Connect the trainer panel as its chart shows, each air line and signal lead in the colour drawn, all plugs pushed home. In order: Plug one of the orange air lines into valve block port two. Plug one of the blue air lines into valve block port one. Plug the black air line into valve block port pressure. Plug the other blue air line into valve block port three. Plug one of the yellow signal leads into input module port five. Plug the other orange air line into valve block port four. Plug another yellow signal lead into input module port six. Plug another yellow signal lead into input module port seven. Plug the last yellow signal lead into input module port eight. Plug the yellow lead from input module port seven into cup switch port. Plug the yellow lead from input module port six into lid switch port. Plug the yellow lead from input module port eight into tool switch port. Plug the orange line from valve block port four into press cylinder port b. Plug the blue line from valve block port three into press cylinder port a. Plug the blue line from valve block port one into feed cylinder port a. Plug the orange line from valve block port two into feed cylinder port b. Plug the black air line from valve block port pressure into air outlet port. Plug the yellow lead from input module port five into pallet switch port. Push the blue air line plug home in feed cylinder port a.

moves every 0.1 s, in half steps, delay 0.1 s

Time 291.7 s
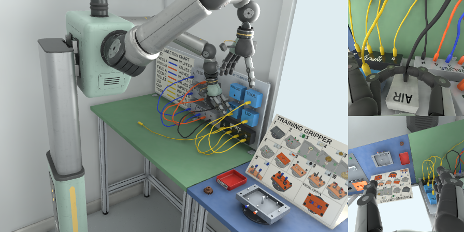C525 R565592541499600500451500587126t500425645i523574647m500574647r477574647e527514478 L564670643519598499442512580001t500512629i523397628m500492631r477397628e484570660

hold
L510496510
hold
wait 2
L508494511
L507492510
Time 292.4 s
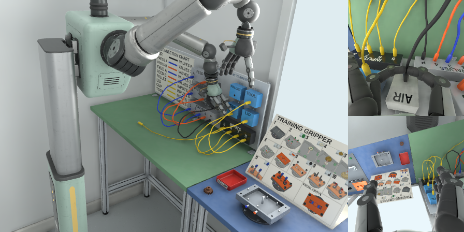C525 R565592541499600500451500587126t500425645i523574647m500574647r477574647e527514478 L564670643519598499442512580001t500512629i523397628m500492631r477397628e484570660

hold
hold
L506498508
L507500510
L507498510
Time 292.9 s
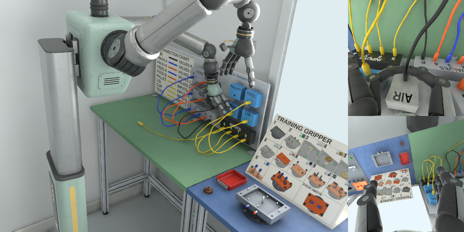C525 R565591541499600500451500587126t500425645i523574647m500574647r477574647e527513478 L564670643519598499442512580002t500512629i523397628m500492631r477397628e484570660

L507496510
hold
hold
hold
L506496508t500500499i500501501m500498499r500501500
L504498505t500504499m500494499e506494495
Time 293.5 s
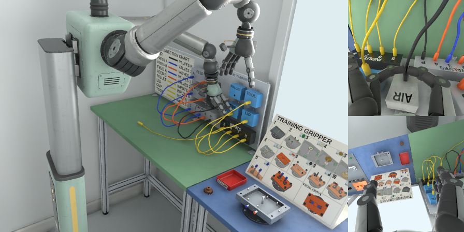C525 R565592541499600500451500587126t500425645i523574647m500574647r477574647e527514478 L564669643519598499442512580003t500512629i523397628m500491631r477397629e484570660

L500500503t500507500m500491499r500499499
L492502496t500507500m500492499
L486500491t500504500m500496500
L484498492t500501500m500500501
Lt500499500m500502500r500498498
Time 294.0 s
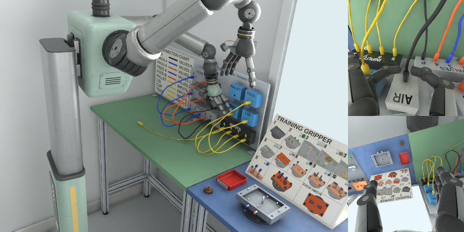C525 R565592541499600500451500587126t500425645i523574647m500574647r477574647e527514477 L564670642520598499442512580018t500518629i523397629m500483631r477398630e483569661

L494498499
Lm500501500
hold
Lt500499500m500502500r500498498
Lt500495500m500505500
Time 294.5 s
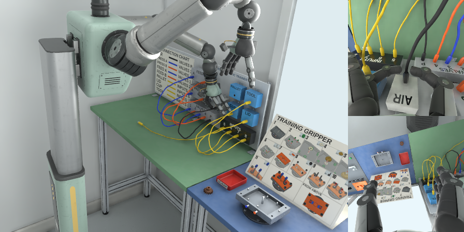C525 R565592541499600500451500587126t500425645i523574647m500574647r477574647e527514478 L564670642520598499442512580015t500517629i523397629m500485631r477399631e483569661

Lm500505500
Lm500505500r500498498
Lt500496500m500505500
Lm500505500
Lt500496500m500505500
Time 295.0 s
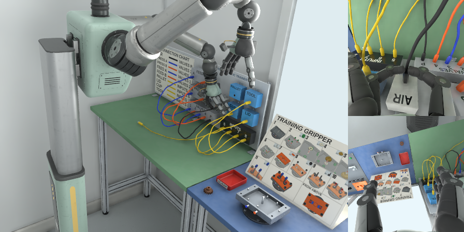C525 R565592541499600500451500587126t500425645i523574647m500574647r477574647e527514477 L563670642520598499442512580003t500512629i523397629m500491631r477400631e483569661

Lt500496500m500506500
Lt500495499m500506499
Lt500496497m500507496r500498498
Lt500489492i500503503m500517488r500501500
Lt500483487i500506505m500525479r500504503
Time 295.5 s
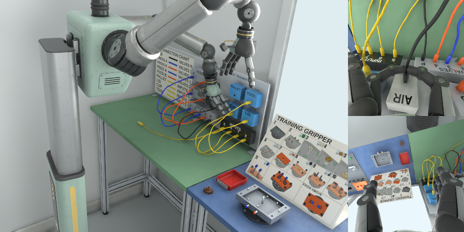C525 R565592541499600500451500587126t500425645i523574647m500574647r477574647e527514478 L563670642520598499442512580000t500511630i523398630m500493632r477401632e483569661

Lt500482487i500507506m500526478r500506504
Li500506505m500525480r500505504
Li500506505r500505504
Li500507505r500505504
hold
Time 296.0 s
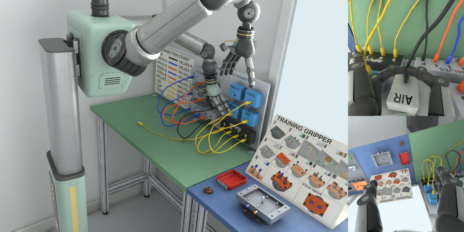C525 R565592541499600500451500587126t500425645i523574647m500574647r477574647e527514478 L563670642520598499442513580000t500510629i523408638m500495631r477405636e483569662

hold
Li500494495r500495496
Li500491493r500490491
Li500490492r500488489
Li500491492r500493493
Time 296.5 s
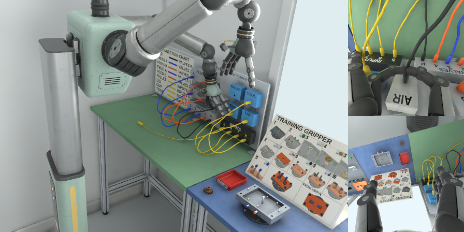C525 R565592541499600500451500587126t500425645i523574647m500574647r477574647e527514478 L563670642520598499442512580000t500510629i523401632m500494631r477397629e483569661

Lr500498498
Lr500502501
Lr500501501
hold
hold
L501496504
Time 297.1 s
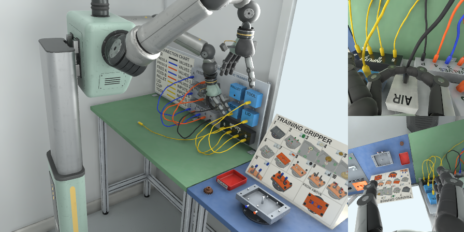C525 R565592541499600500451500587126t500425645i523574647m500574647r477574647e527514478 L563670642520598499442512580000t500510629i523397628m500494631r477400631e483569661

L505496506
L506496508
L510494510
L510496510
L510496510
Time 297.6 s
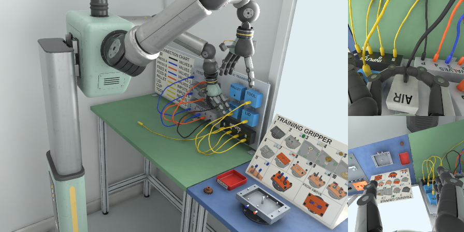C525 R565591541499600500451500587126t500425645i523574647m500574647r477574647e527514478 L564670642519598499442512580000t500510629i523397628m500494631r477399631e484569660

L510498510
hold
L508498511
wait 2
Lt500499499i500501501m500510493r500498498
L506498508t500504500m500493500
L502496506t500508500m500488500
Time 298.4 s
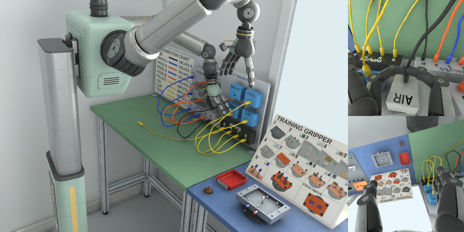C525 R565592541499600500451500587126t500425645i523574647m500574647r477574647e527514478 L564670642519598499442512580000t500511629i523397628m500494631r477399631e484570660

L497492502t500512500m500484499r500497497
L488482497t500511500m500489500r500497497
L481466494t500505499m500497500
L472454488500498500500t500500499
L460452479500496500500t500498500
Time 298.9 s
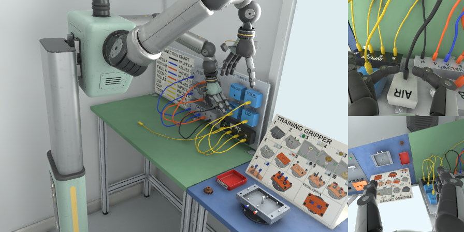C525 R566592541499600500451500587126t500425645i523574647m500574647r477574647e527514477 L563665642520598499441512580024t500522629i523398629m500480630r477399631e481565664

L440466469500494500500
L425480458500490500500e476482528
L412494460500482503500m500501500e474490529
L402502467500474503500e474502529
L395512478498466504500e472514530
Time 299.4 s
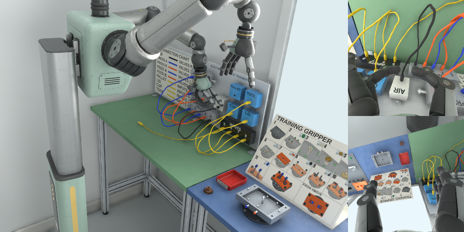C525 R565592541499600500451500587126t500425645i523574647m500574647r477574647e527513478 L544659632519598502432512573021t500520629i523398629m500482630r477399631e473561673

L392518487498462504500e473514527
L391520490500460503500
L391522490500458503500
L394522493498460504500e482500516
L393524496498460504500e484492512
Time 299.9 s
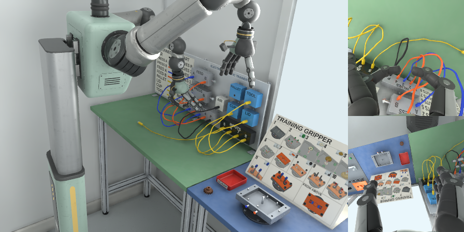C525 R565592541499600500451500587126t500425645i523574647m500574647r477574647e527513478 L514664628515599507410511543020t500520629i523398629m500482630r477399631e466564680

L394524501498458501500e482510516
L395526505498460501500e475522520
L395528512497460502500
L397532521498460504500
L404530531498460501500
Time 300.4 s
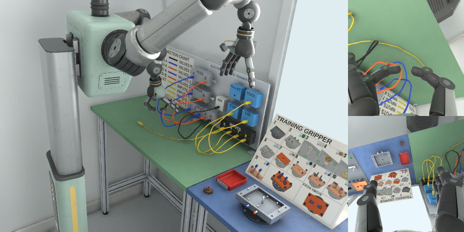C525 R565592541499600500451500587126t500425645i523574647m500574647r477574647e527514478 L486672630510599510401510505020t500520629i523398629m500482630r477399631e457569686

L409534539498460501500
L421538551497460502500
L433540564497460502500
L457540573498460501500
L481540579497460500500
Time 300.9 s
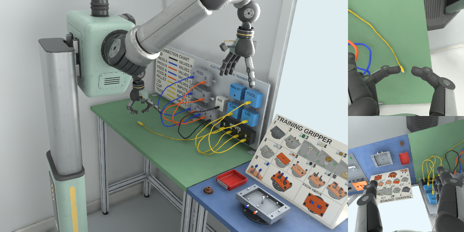C525 R565592541499600500451500587126t500425645i523574647m500574647r477574647e527514478 L464682645505599511406508467020t500520629i523398629m500482630r477399631e432577697

L508538579497462500500
L529538573498466501500
L530546555498472501500
L523552535499480498500
L510542517500488497500
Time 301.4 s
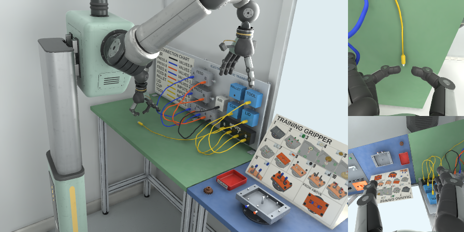C525 R565592541499600500451500587126t500425645i523574647m500574647r477574647e527514478 L468695664501600509421506439020t500520629i523398629m500482630r477399631e424581698

L501528504
L496514498
L496504498500500500500
hold
hold
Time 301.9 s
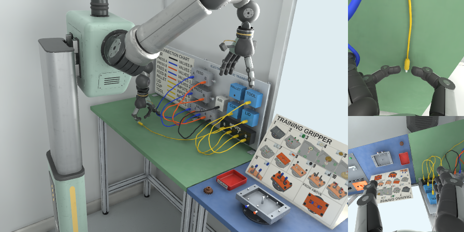C525 R565591541499600500451500587126t500425645i523574647m500574647r477574647e527513478 L469701665501600510423507436020t500520629i523397629m500482630r477399631e424583697

hold
hold
L499498496
hold
hold
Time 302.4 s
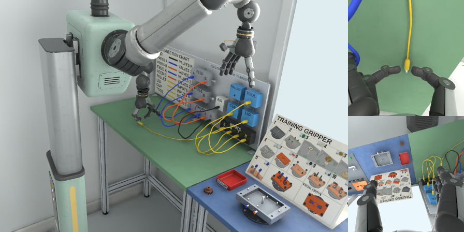C525 R565592541499600500451500587126t500425645i523574647m500574647r477574647e527513478 L469701665501600510423507436020t500520629i523397629m500482630r477399631e424583697

L499498498
hold
hold
L499514498
L498528501500498500500
L498532501e501528494
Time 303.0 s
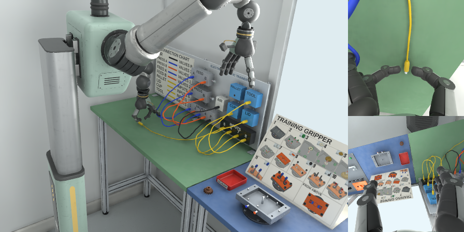C525 R565592541499600500451500587126t500425645i523574647m500574647r477574647e527513478 L470704665501600510424507436020t500520629i523397628m500482630r477399631e425585697

L497534500500498500500e495534494
L496530501500498500500i500502502e498528494
L496524498
L496518498i500505505
L494514499i500507506
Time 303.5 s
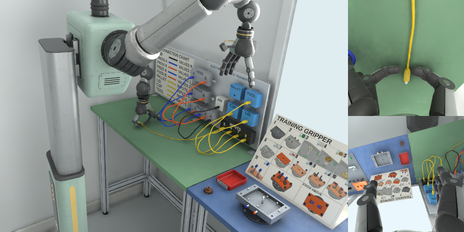C525 R565592541499600500451500587126t500425645i523574647m500574647r477574647e527514478 L470711665501599510424508435020t500520629i523393624m500482630r477399631e425591696

L493510498i500509508
Li500510509
L494508499i500510509
Lt500501502i500511509
Lt500500502i500507507m500501501r500498498
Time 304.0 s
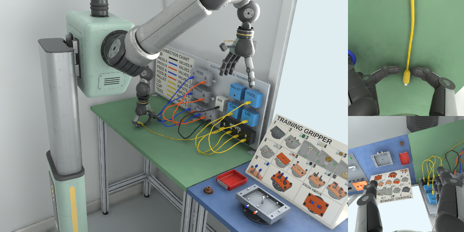C525 R565592541499600500451500587126t500425645i523574647m500574647r477574647e527514478 L470711665502599510424508435019t500519628i523395626m500482630r477399631e425591696

Lt500496501i500504504m500504500
Li500503504m500505500
Lm500505500
Lt500498501m500505500
Lt500498501m500505500
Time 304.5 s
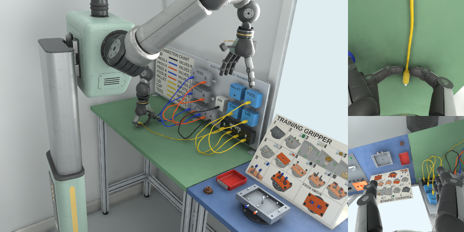C525 R565592541499600500451500587126t500425645i523574647m500574647r477574647e527514478 L470711665501599510424508435010t500515627i523392624m500488631r477400632e425591696

Lm500505500
Lt500497501m500505500
Lm500505500
Lt500501501m500501500
Lt500495498i500506506m500510494r500499499
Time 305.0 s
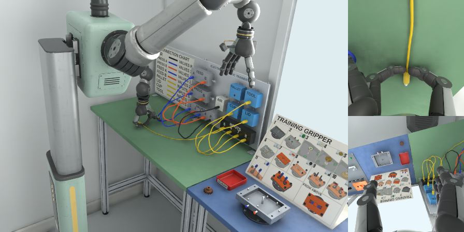C525 R565592541499600500451500587126t500425645i523574647m500574647r477574647e527514478 L470711665502599510424508435003t500513628i523393625m500493631r477400632e425591696

L493508500t500489494i500508508m500519487r500502501
Lt500485491m500524481r500505504
Lt500486492m500522483r500506504
Lt500486492r500504503
Lm500520485r500502502
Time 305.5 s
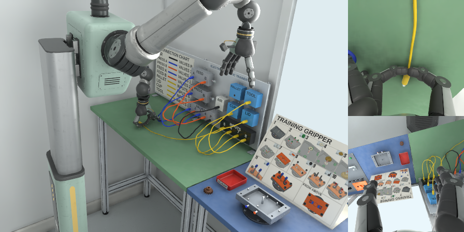C525 R565592541499600500451500587126t500425645i523574647m500574647r477574647e527514478 L470711665502599510424508435000t500511627i523394625m500498628r477409639e425591696

L492502499t500486492r500501501
L492486499m500521484r500502501
L493470498t500486491
L494462499t500485491i500507507m500522483
L496462501i500507506r500503502
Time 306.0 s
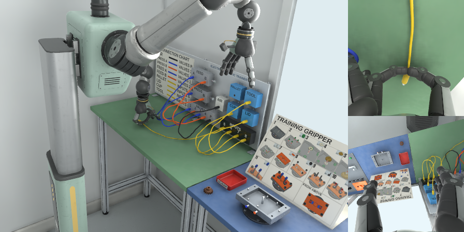C525 R565592541499600500451500587126t500425645i523574647m500574647r477574647e527514478 L469706665501599510424507435000t500510627i523397629m500497629r477411640e423589696

L497476500t500487492i500508507m500520485r500505503
L499492498t500490494i500509507m500517489
Lt500493496i500510507m500512493
Lt500491494i500508506m500515490r500502501
Lt500489493m500517488
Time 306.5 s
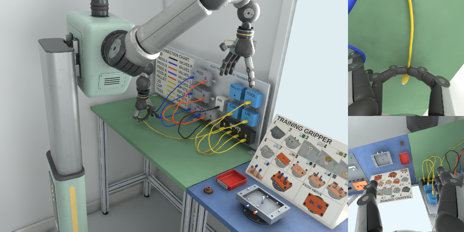C525 R565592541499600500451500587126t500425645i523574647m500574647r477574647e527514478 L470703665501600510425507435000t500510628i523405636m500497630r477416643e422587697

Lt500487491i500507505m500520485
Li500506505m500521484r500501500
Lt500485490m500522482
Lt500484489m500523481r500502501
Lr500503501
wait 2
